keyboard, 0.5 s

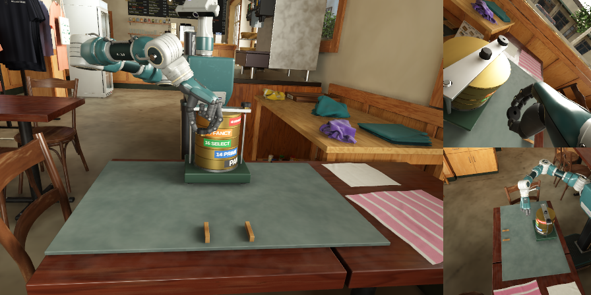R -39 204 750, 0 100 -1, 100 0 6, 24, tips 15 24 124, 24 63 126, 6 64 125, -10 42 56, -22 42 51. Base. Camera 412, 2 33 95, 100 -6 0

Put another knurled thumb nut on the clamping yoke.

> a27 r77 w79 q11 x15
